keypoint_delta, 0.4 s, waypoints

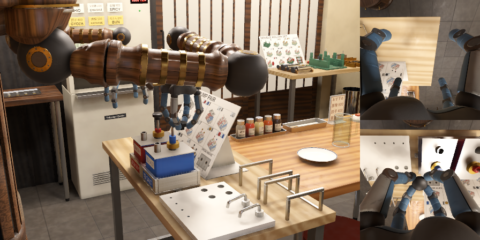R -4 414 1337, 0 100 0, 35 0 94, 33, tips 0 -27 178, 26 0 178, 0 26 178, -27 -1 178. L -255 445 1820, 1 100 -1, -93 1 36, 176, tips 0 98 179, 97 0 179, 0 -98 179, -98 0 179. Base. Camera 639, -1 29 96, 100 2 0

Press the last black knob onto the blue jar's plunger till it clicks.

R481493559506499515496499488t500517491i474500484m500474485r527502485 L500500500496500502504500498t500500500i500500500m501499500r500501500 B500500500
